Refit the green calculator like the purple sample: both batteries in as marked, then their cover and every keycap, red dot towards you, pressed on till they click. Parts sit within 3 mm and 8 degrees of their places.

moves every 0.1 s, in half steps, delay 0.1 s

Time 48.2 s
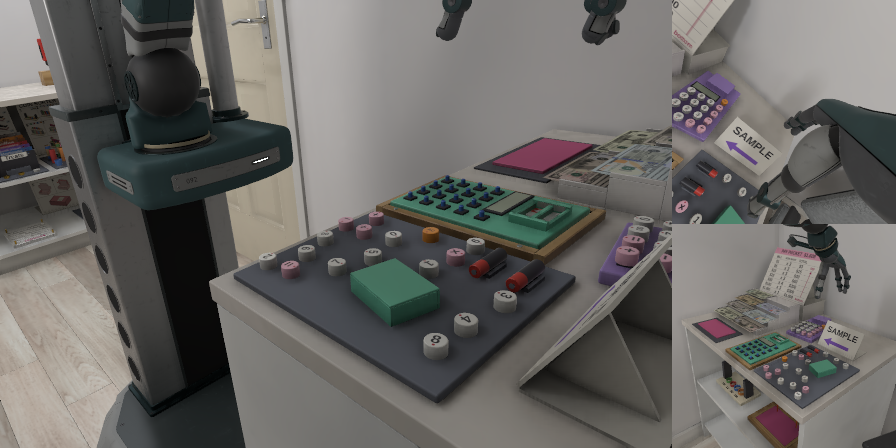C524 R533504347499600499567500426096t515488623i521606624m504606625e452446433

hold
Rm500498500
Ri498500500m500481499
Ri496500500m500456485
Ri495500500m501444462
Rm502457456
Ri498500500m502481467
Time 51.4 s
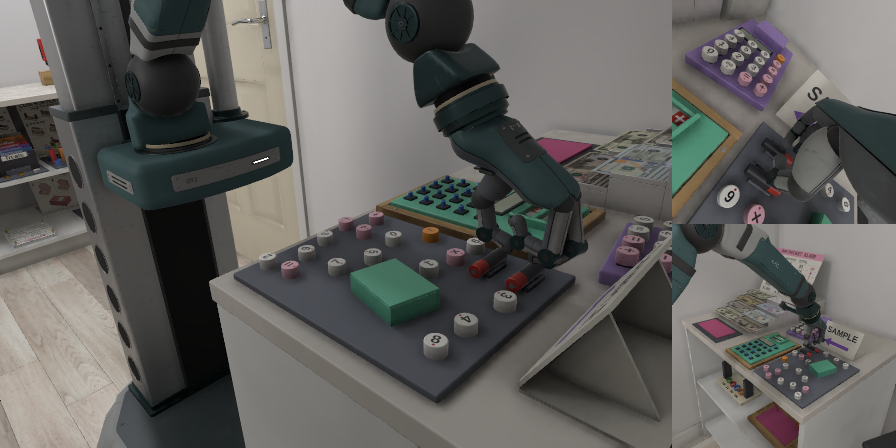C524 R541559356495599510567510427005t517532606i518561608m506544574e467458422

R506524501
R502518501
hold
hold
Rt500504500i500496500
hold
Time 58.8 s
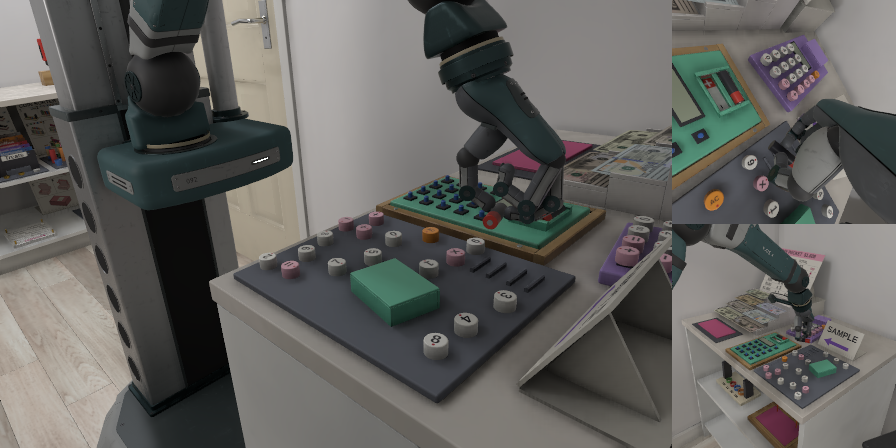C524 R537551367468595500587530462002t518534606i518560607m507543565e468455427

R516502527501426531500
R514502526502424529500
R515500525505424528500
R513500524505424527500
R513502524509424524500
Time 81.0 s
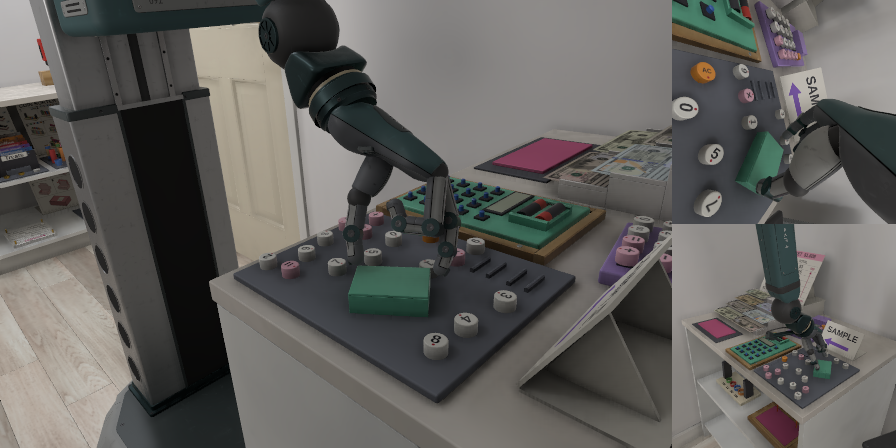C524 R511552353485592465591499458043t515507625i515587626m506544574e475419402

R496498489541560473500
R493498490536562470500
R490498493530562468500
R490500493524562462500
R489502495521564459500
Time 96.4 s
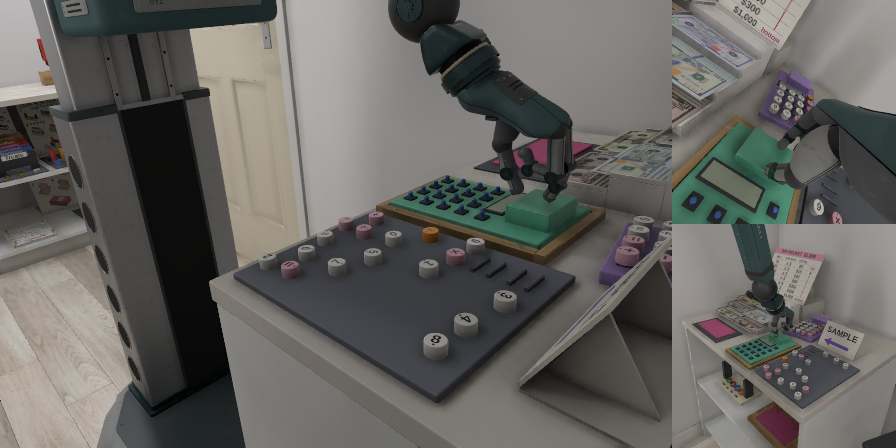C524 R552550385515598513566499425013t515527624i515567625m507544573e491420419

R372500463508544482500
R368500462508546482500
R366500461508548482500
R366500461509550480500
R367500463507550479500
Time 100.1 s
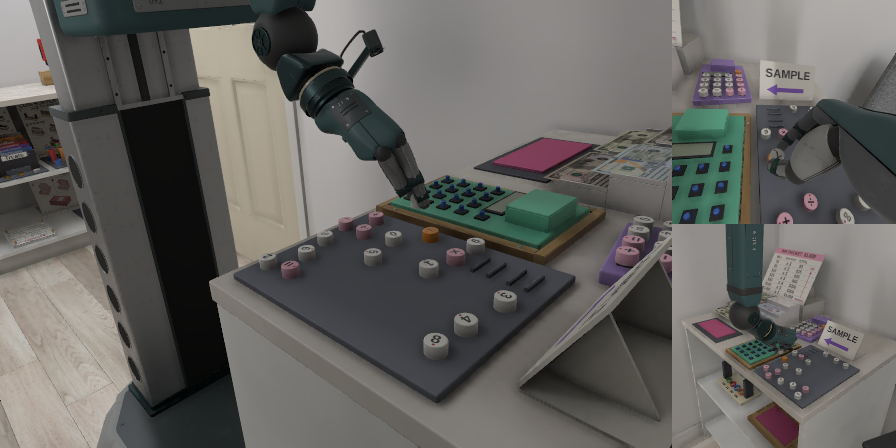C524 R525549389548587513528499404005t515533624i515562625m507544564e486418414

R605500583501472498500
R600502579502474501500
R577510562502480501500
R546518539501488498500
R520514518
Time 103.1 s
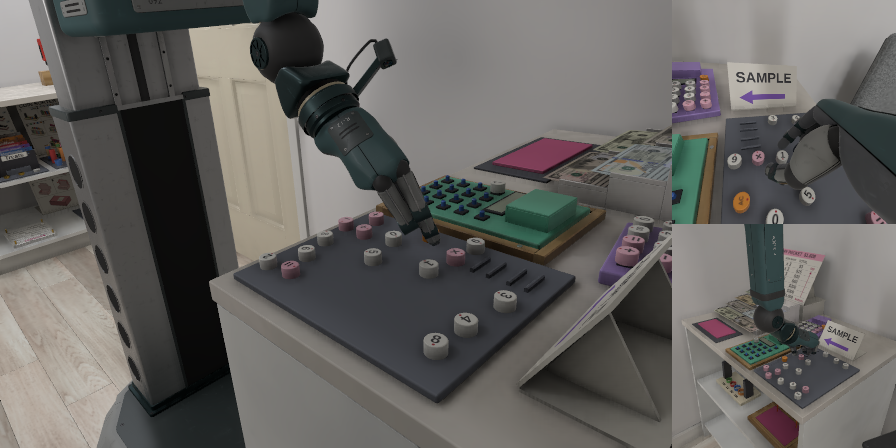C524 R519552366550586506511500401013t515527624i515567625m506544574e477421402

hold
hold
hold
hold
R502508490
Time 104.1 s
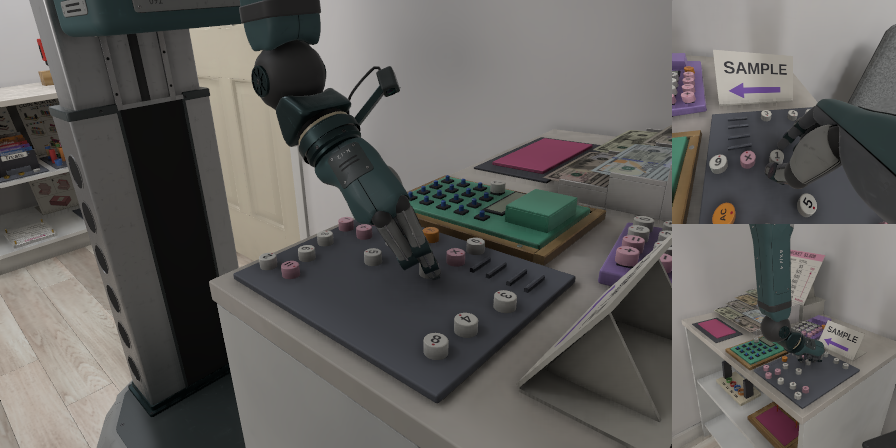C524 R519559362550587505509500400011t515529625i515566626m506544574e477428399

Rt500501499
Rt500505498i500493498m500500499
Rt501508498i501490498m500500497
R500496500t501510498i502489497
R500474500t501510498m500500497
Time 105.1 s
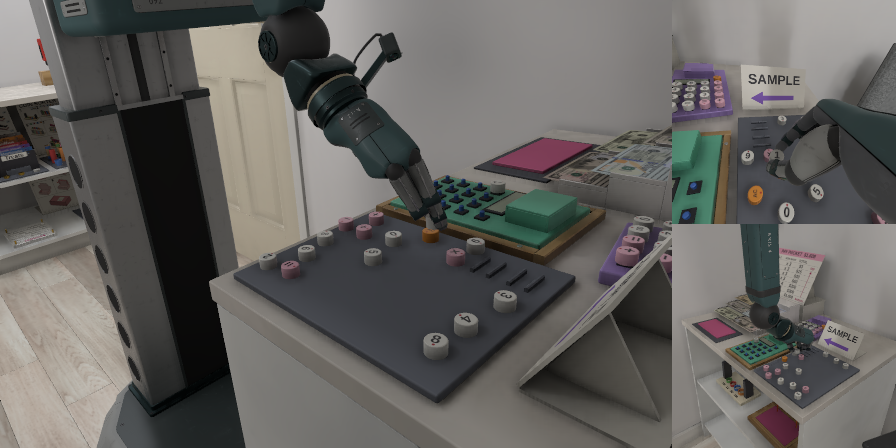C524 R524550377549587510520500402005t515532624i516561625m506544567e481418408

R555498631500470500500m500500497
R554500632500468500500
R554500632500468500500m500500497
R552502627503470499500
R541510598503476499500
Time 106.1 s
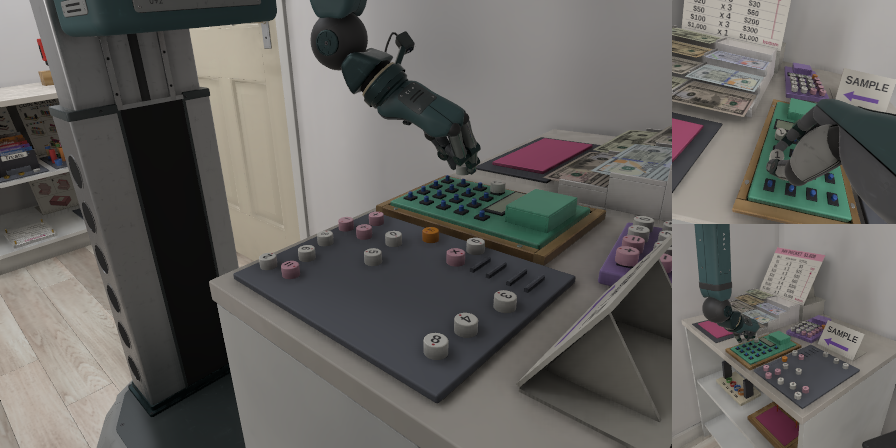C524 R540552418543587526552500415005t515532624i516561625m507544563e497420429

hold
R501514498m500501499
R501524498500500500500t501507498i500493498
R501520498t500502499i500498499m500501500
Rt500499500i500501500m500499501
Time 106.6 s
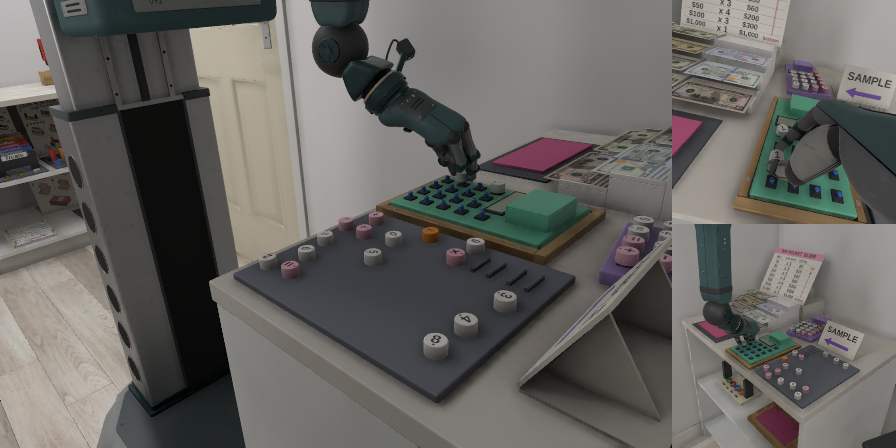C524 R541556418543587526552500415006t515532624i516561625m507545562e498424428

Rt500497500i501503500
hold
Rt500498500i500502500
R500496500m500500502
R500480500t500499500i499502500m500500506
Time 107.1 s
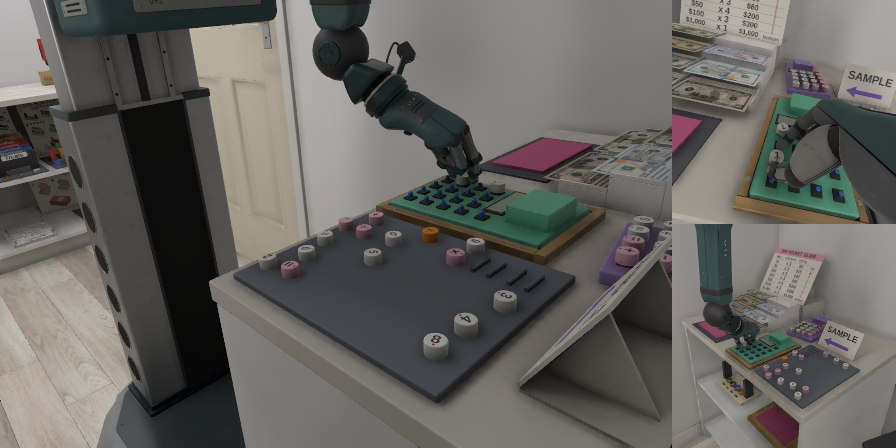C524 R540555418543587526552500415010t515529624i516564625m507544564e498423428

R498466495t500498500i499503500
R491472472500506500500m500500505
R482488443500514500500
R472498408500522500500m500500502
R461498379500528500500m500500502
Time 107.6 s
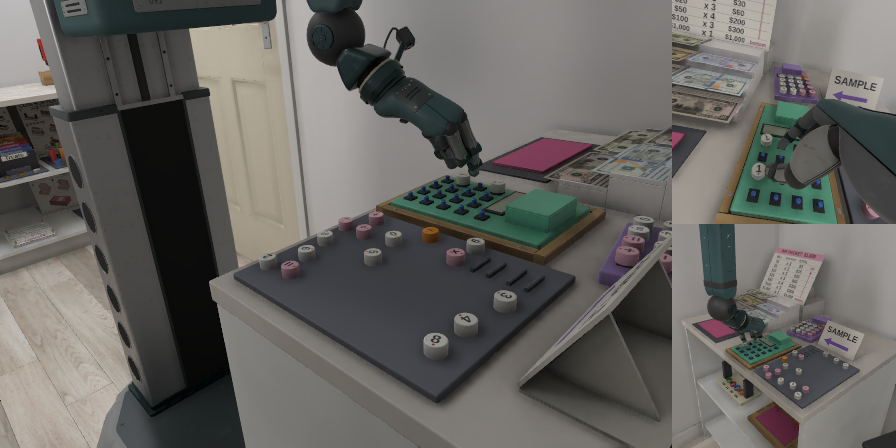C524 R537550407545587522544500410013t515527624i515568625m507543570e493419423

R455498363500532500500m500500502
R453498358500532500500m500500502
R453498358500530500500m500500502
R451498357498530499500m499500502
R451498357498528499500
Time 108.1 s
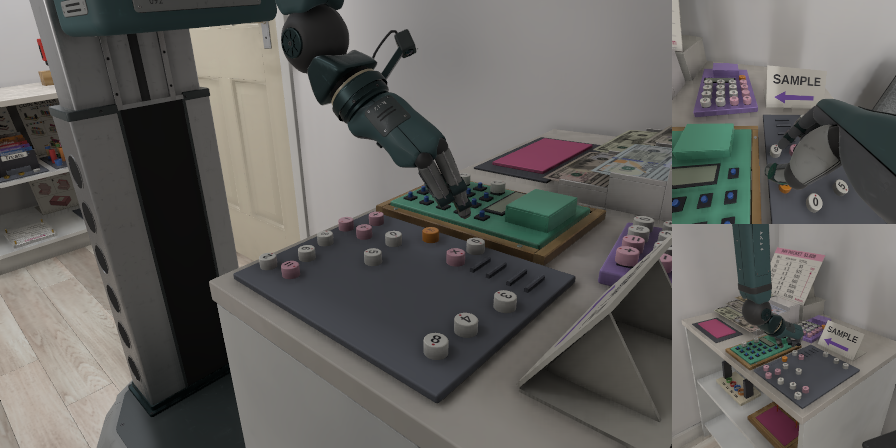C524 R527550372550586509518500402013t515527624i515568625m507543573e481420407

R449498356499526502500
R451498357499524502500
R453500362500522500500
R462512395500516500500
R475524436500510500500
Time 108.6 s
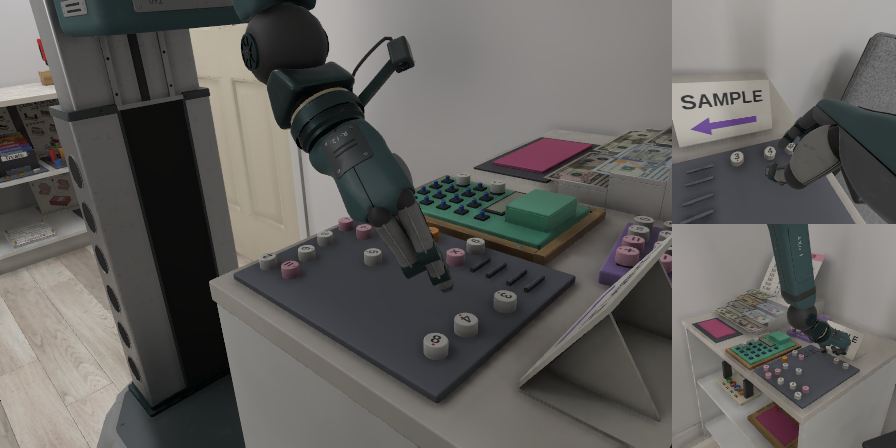C524 R516550338550587500498501400013t515527624i515568625m506543574e470425395

R486520472
R492508488
R495500498498500499500
R498500499
hold
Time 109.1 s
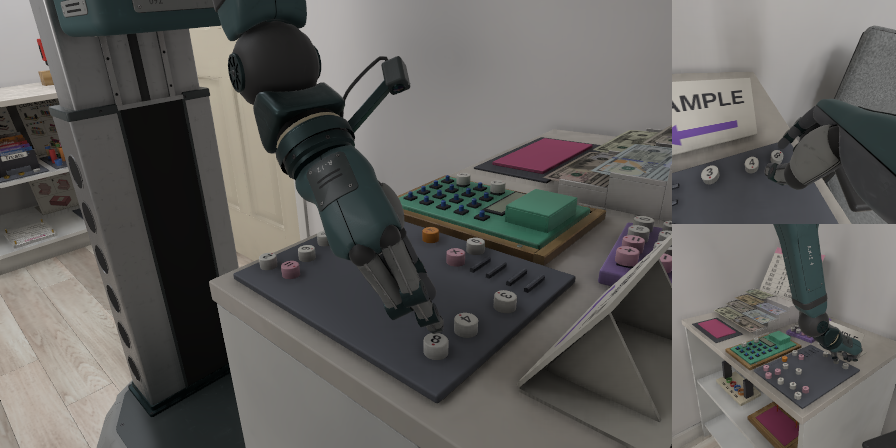C524 R515553334550586498496500400013t515527624i515568625m506543574e469428393

R501502498
R501508489500500500500
R501516478500502500500
R502526481
R500530491t500503500i500495500
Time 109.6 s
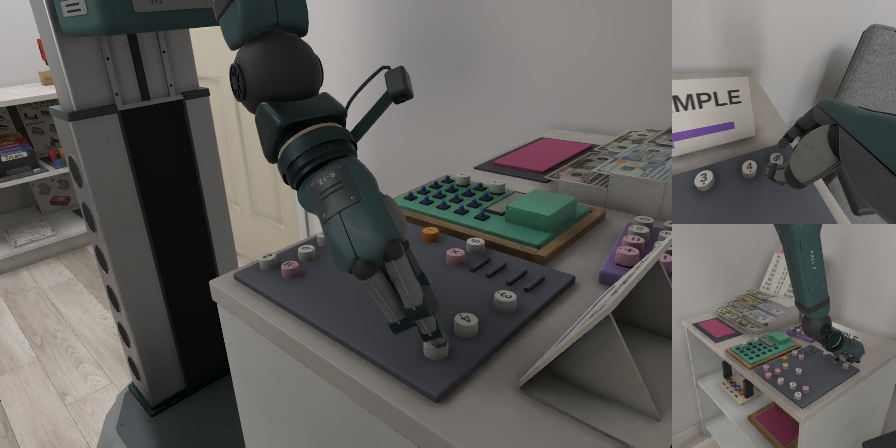C524 R515555332550586497495500400013t515527624i515568625m506543574e469430392

R499518497
hold
Rt500503501i500496500
hold
Rt500503500
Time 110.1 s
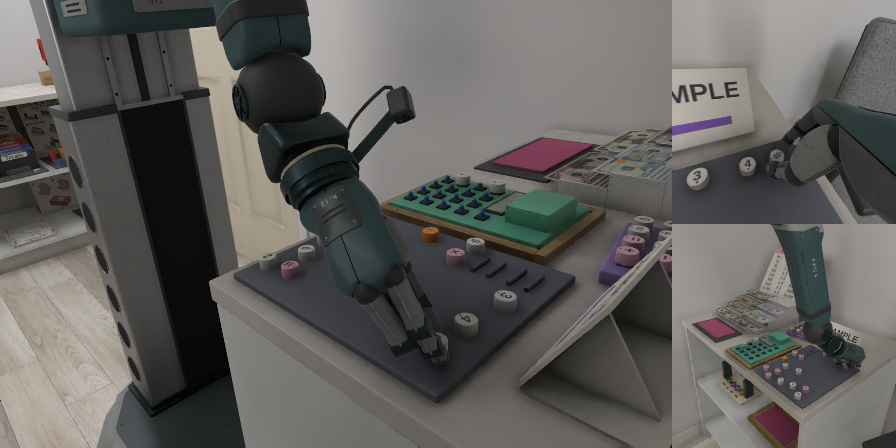C524 R515559331550586497495500400007t515530625i515562626m506543574e469434391

Rt500502499i500497499
Rt500506498i501493498m500500498
Rt501509497i502489496m501500497
hold
R500496500t501510497m500500497
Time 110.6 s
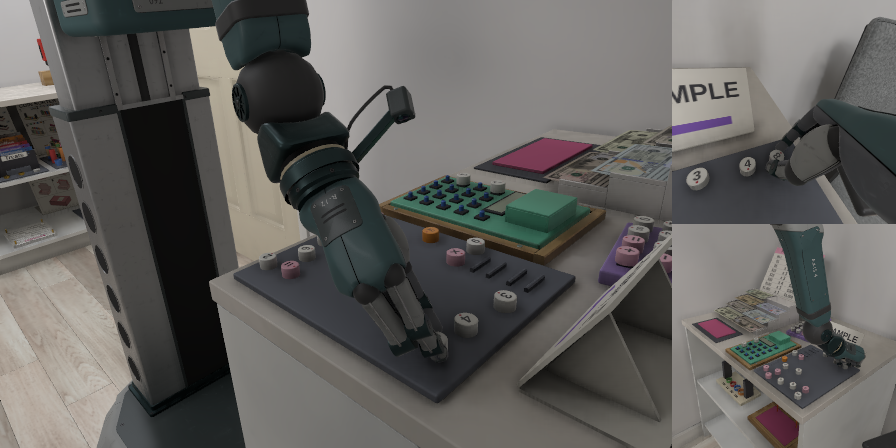C524 R515559331550586497495500400005t515531624i516560625m507543571e469434391

R500472500m500500497
R505450509500498500500i501491498m500500497
R521452549500492500500m500500497
R538470594500484500500
R552486623500478500500i501490497m500500497
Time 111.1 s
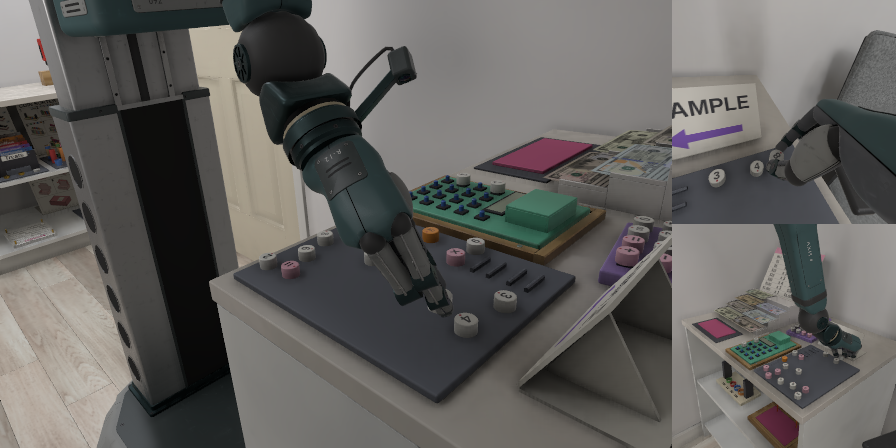C524 R519550340550586500501499400005t515532624i516560625m507544567e471424396

R556496631500476500500
R557500634502474501500m500500497
R558502637502472501500
R560500638500472500500
R558500637501472498500m500501499
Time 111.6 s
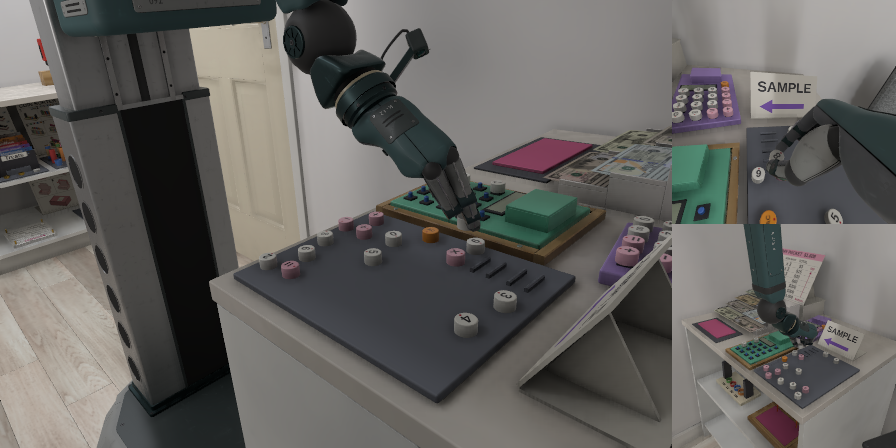C524 R532549375548587511524499403005t515532624i515560625m507544564e483420409

R558500637501470498500
R556502631500470500500
R546512602502476501500
R531520567502486501500
R515516533
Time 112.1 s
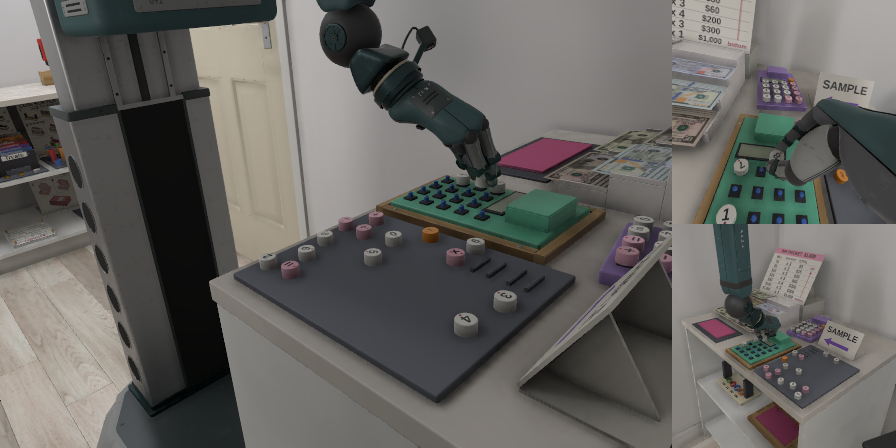C524 R543551401545587521543500410006t515532624i515560625m507545563e492419421

R507506514501498498500
hold
hold
hold
hold
R502512496
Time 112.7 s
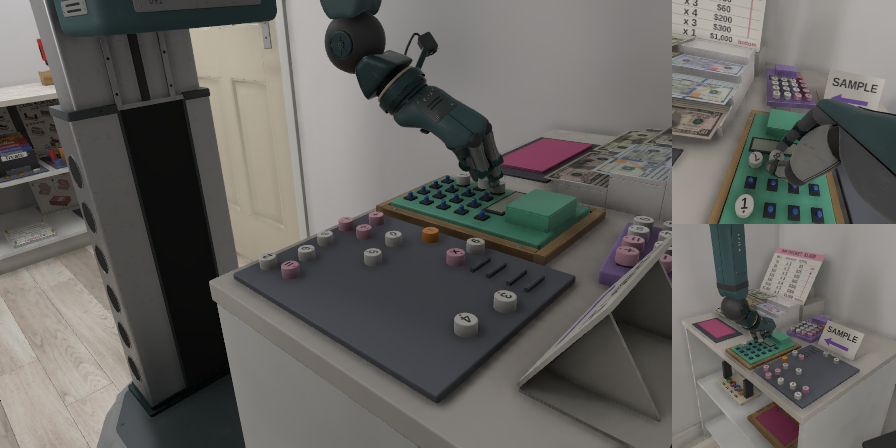C524 R544552404545586522544500410006t515532624i515560625m507545563e494421423

R504522495t500507498i501492497
R502520496t500502499i500497499
Rt500499500i500501500
Rt500497500i499504500
Rt500497500
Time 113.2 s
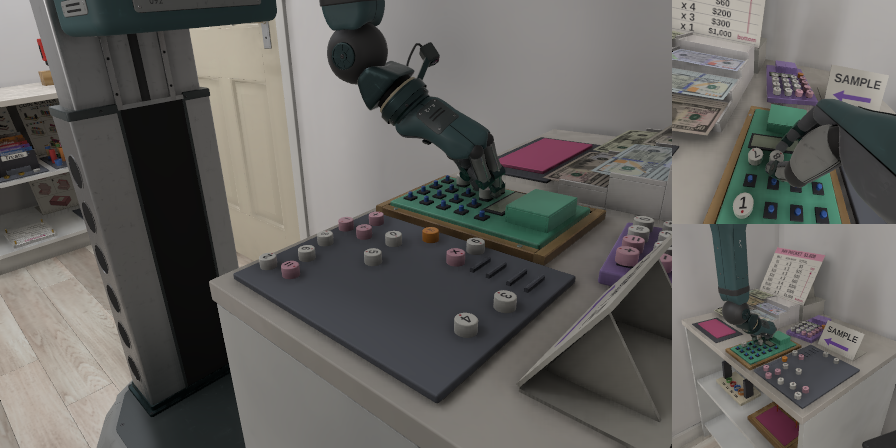C524 R545555403545586522544500410009t515529624i515562625m507545563e495424422

Ri500503500
Rt501500500i500503500m500500502
R500500500t500501500m500499505
R500496500t500500501m500499504
R500482500m500499507
R496468498t500498500i500501500
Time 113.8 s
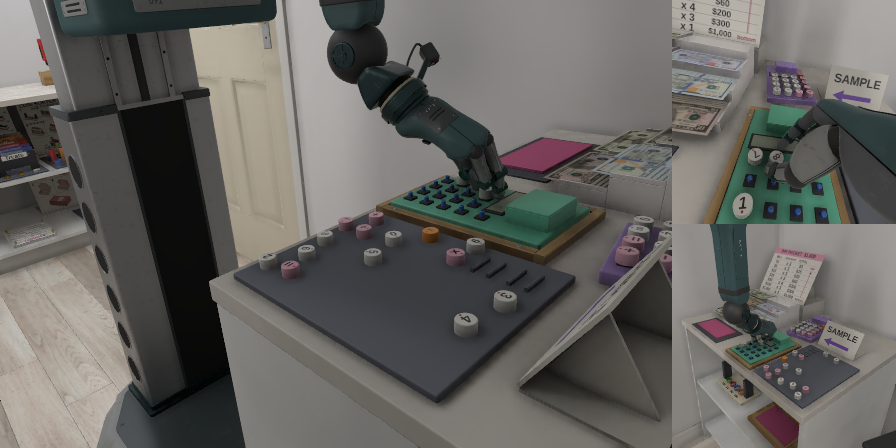C524 R545555403545586522544500410012t515528624i515566625m507543567e495423422

R480472491500504500500m500500505
R456488482500508500500
R424498470500514500500m499500502
R400498459500520500500
R385498454500526500500
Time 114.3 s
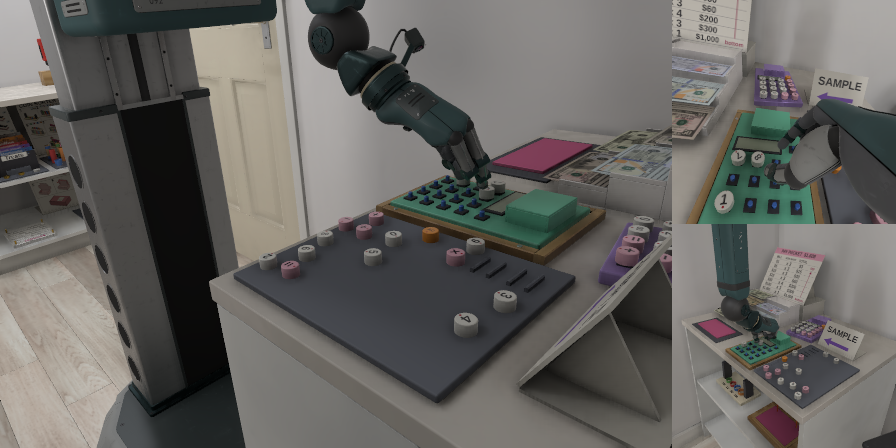C524 R533550399547587518537499407014t515526624i515567625m506543573e489419417

R381498452500528500500m500501501
R382500450500530500500
R380498450500532500500
R377498451500532500500
R379498451499534502500
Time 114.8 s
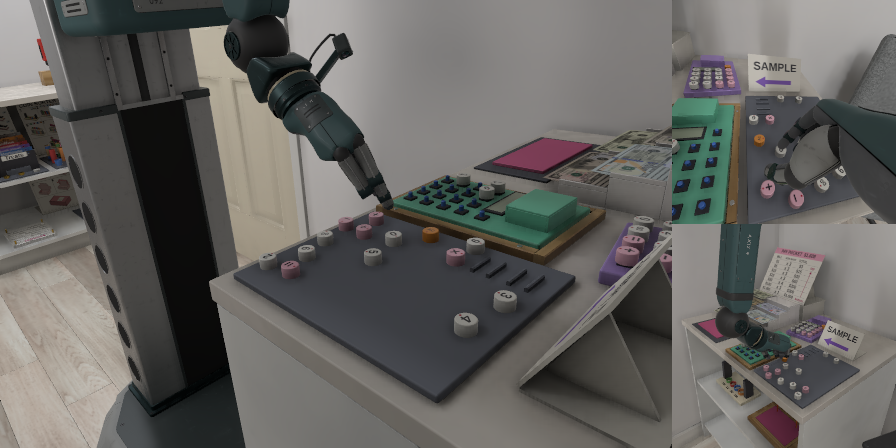C524 R507550387550586507515500401014t515526624i515567625m506544574e478418405

R380500450499534502500
R387502453500534500500
R418514467500524500500
R452526480499514502500
R478522490
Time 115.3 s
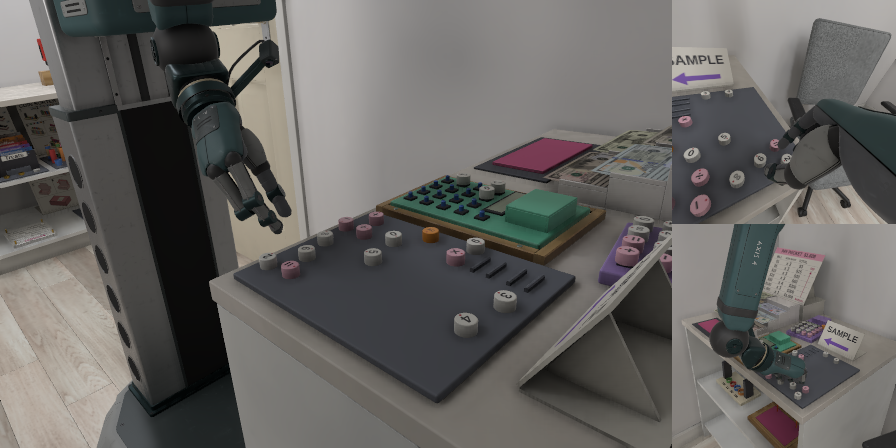C524 R478551376550586493487500401014t515526624i515567625m506544574e461422391

hold
hold
R498500499
R499502497
R500508487500502500500
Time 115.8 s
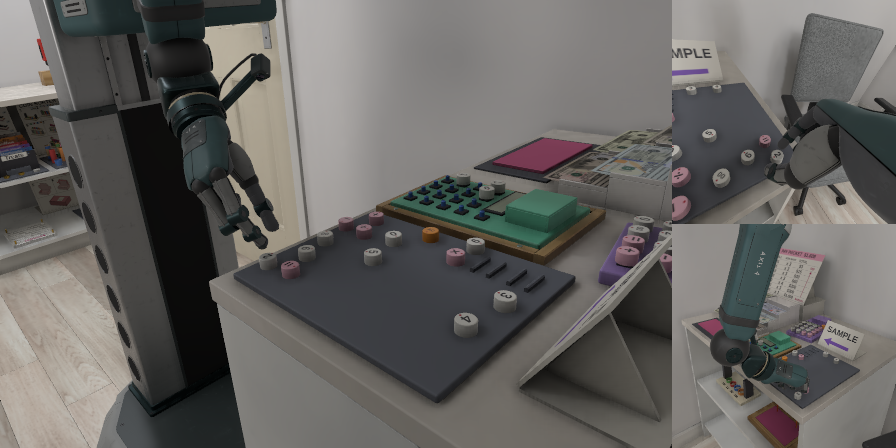C524 R477553375549587492485499401014t515526624i515567625m506544574e460423390

R499516478500504500500
R500526480
R500528491t500504500i500495500
R499518497
Rt500504500i500495500
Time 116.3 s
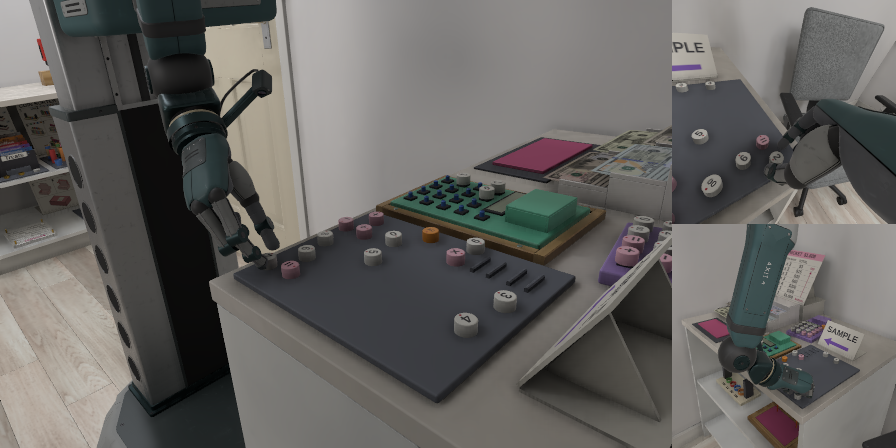C524 R477558371549586491484500401013t515527624i515567625m506544574e460428388

R500500500t500504500i500496500
hold
Rt500501500
Rt500504499i501494498m500500498
Rt501508498i502490497m500500497
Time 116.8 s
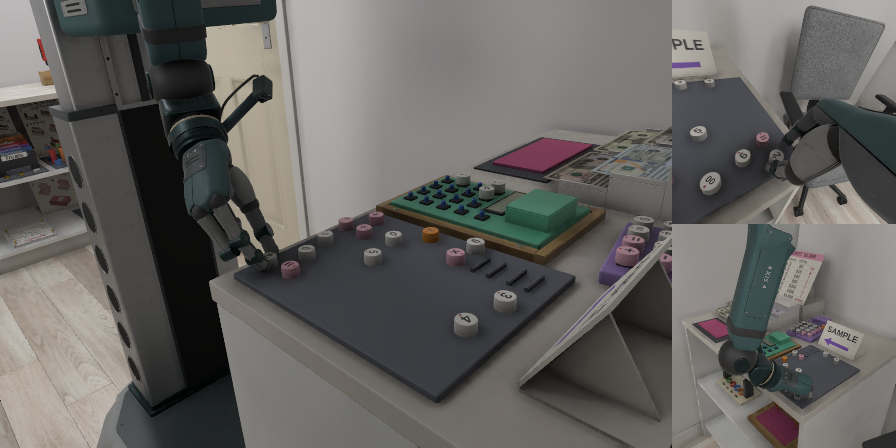C524 R477559371549587491484499401007t515531624i515562626m506544574e460429388

R500496500t501509497m500500497
R500474500t500511497i501490497m500500497
R506454505500498500500m500500497
R538454528500488500500t501510497m500500497
R573468551502476501500m500500497
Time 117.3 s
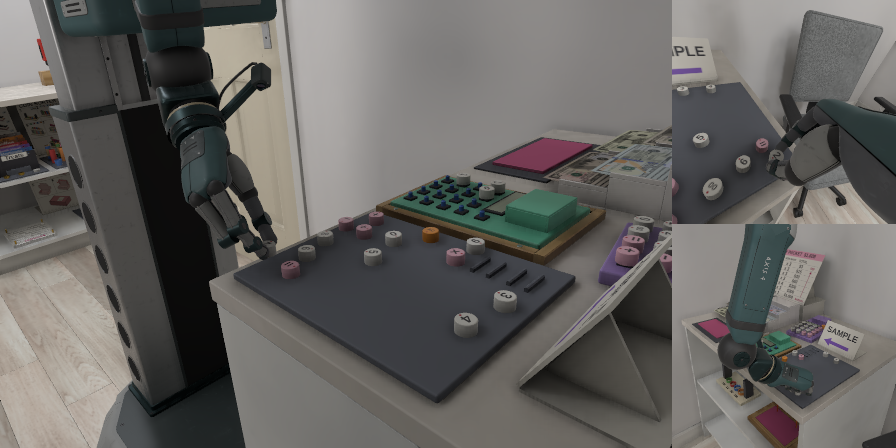C524 R478552372550586492485499401006t515531624i516560625m506544570e461421392

R597484566500468500500
R606494575500464500500m500500497
R612498578500462500500
R616500579500462500500
R617500582501462498500m500500497
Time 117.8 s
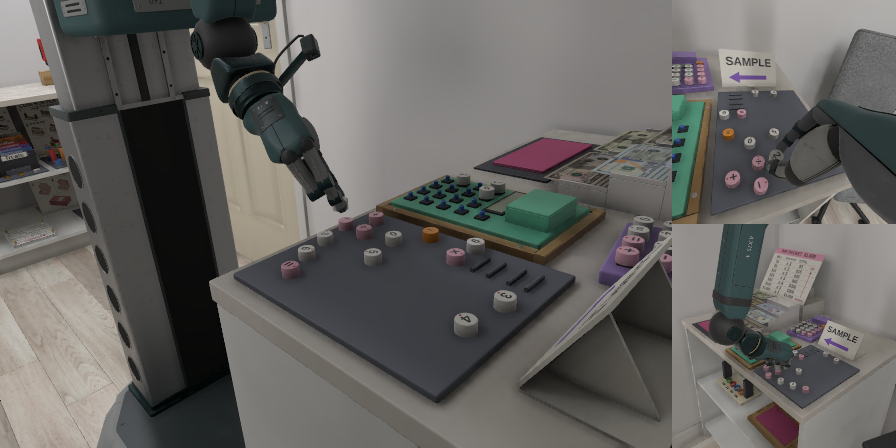C524 R503549390549587507515499401005t516532624i516560625m506544566e480418406

R617500582501464498500
R617498582501466498500
R609502579500468500500
R584510562500476500500
R552518541500486500500
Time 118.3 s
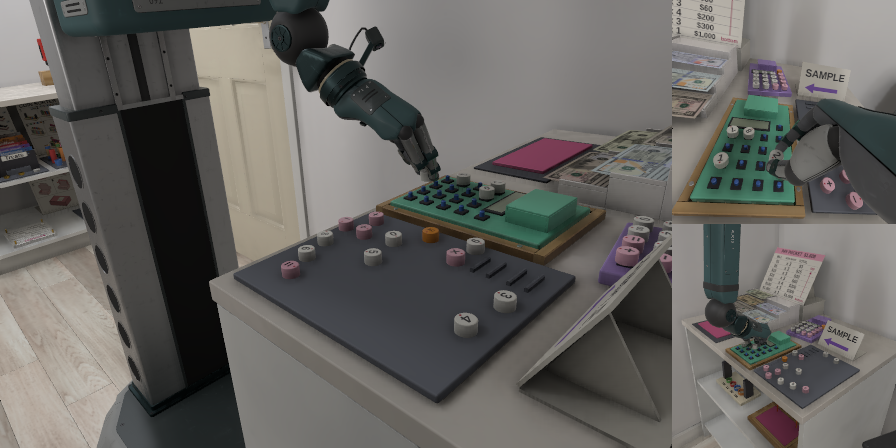C524 R528550408546587520542499409005t516532624i516560625m506544563e491418421

R526514521
R509506509500498500500
hold
R502500501500500500500
R500502500
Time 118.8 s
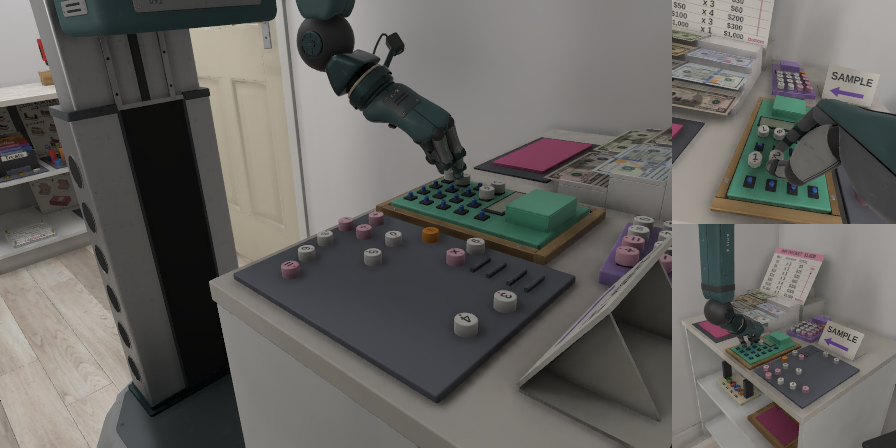C524 R535552414544587523548500412005t516532624i516560625m506544563e495420425

R501514498
R501522498t500507498i501492498m500501499
R501518498t500502499i500497499m500501500
Rt500499500i500501500m500499500
Rt500497500i500503500m500499501
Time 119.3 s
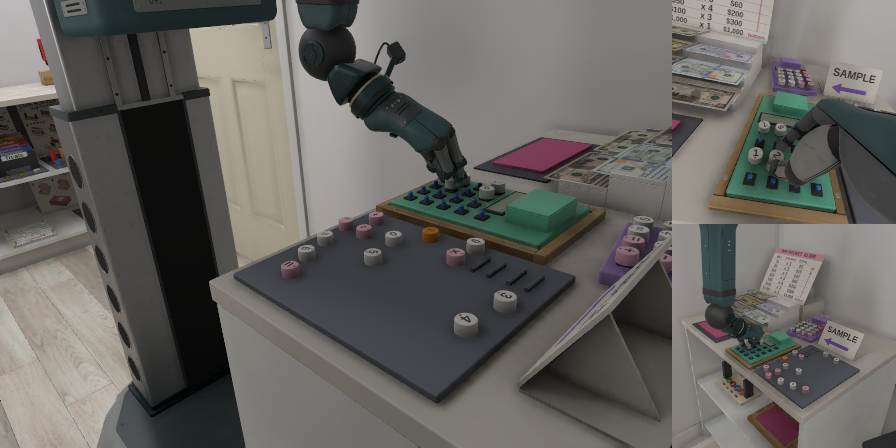C524 R535556413544587524548500412007t515531624i515561625m506545563e496424424

Rt500497500i500504500
hold
Rt500499500i499503500m500500502
Ri500502500m500500504
R500496500i500501500
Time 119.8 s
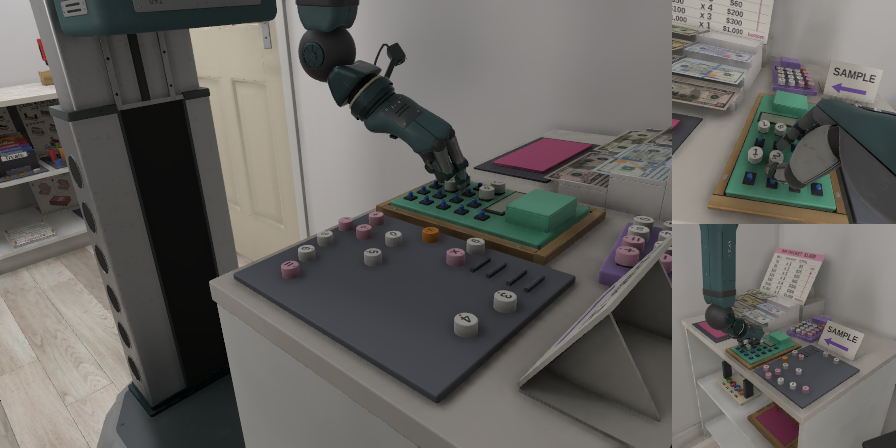C524 R535555413544587523548500412012t515528624i515565625m507544565e496424424

R500482500m500500507
R500468496t500499500i500501500
R498472475500506500500m500500505
R496488450500512500500
R495498414500518500500m500500502
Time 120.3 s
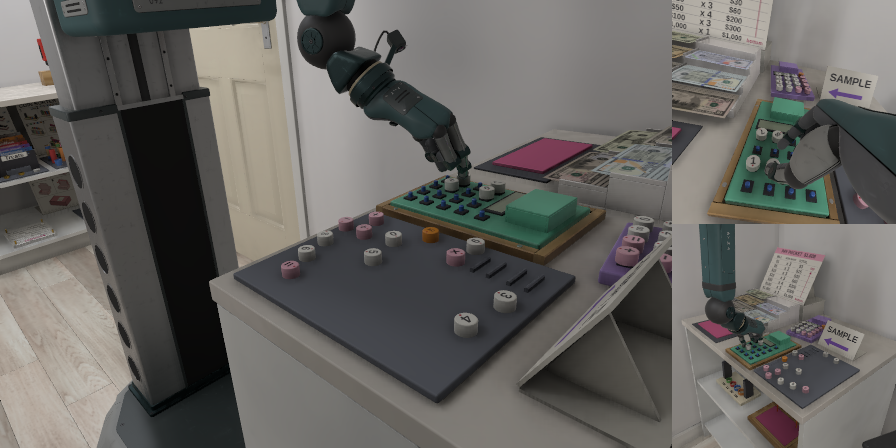C524 R535550410545587522545500411013t515527624i515567625m507544572e493419423

R493498385500524500500
R490496368500526500500
R490496363500524500500
R490496363500524500500
R488496363500522500500
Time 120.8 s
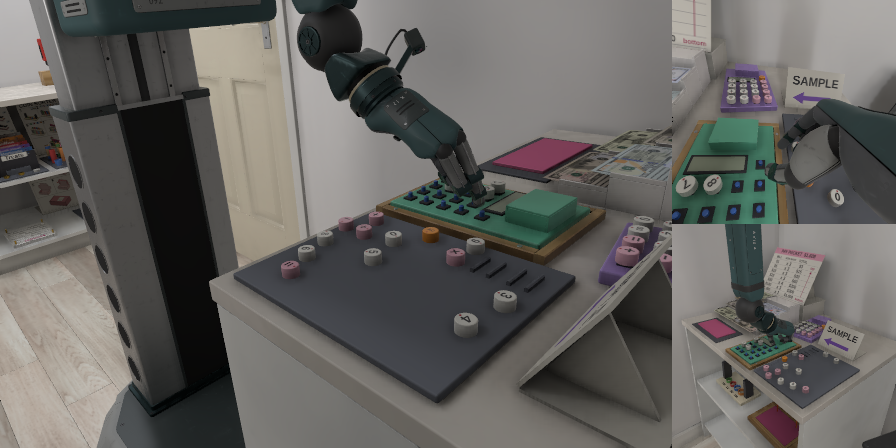C524 R534550380548586513526500404013t515527624i515567625m507544574e484420410

R485498364500520500500
R487500371498518499500
R489512405498512499500
R493522444500508500500
R494520475
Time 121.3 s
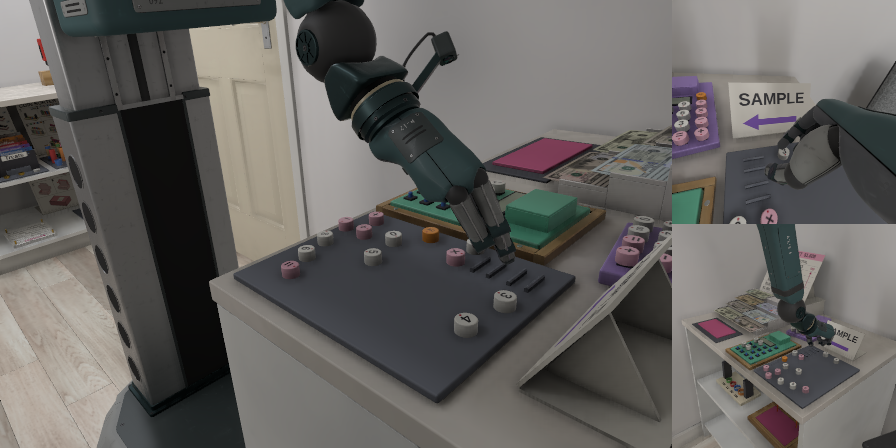C524 R532551350550586506512500401013t515527624i515567625m507544574e478427400

R496508489
hold
hold
hold
hold
R503508488
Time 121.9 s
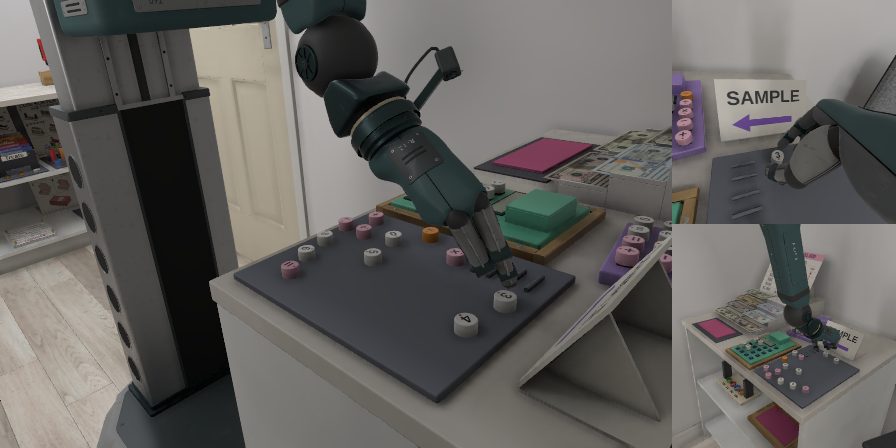C524 R532553348550586505510500401013t515527624i515567625m507544574e478428400

R506518478
R504526482500502500500
R500528491t500504501i500495500
R499518497
Rt500504500i500495500
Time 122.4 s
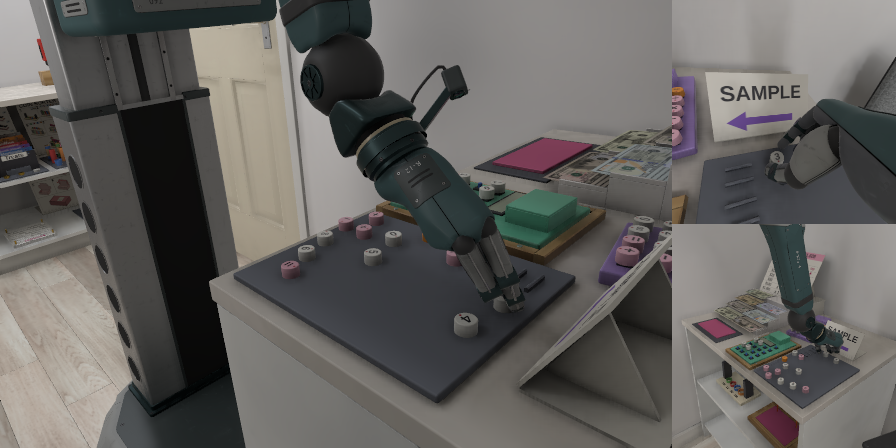C524 R533558345550587505509500400011t515528624i515565626m507544574e479434398

hold
Rt500506498i500494498m500500499
Rt500509497i501490497m500500497
R500496500t501511497i502489497
R500472500m500500497
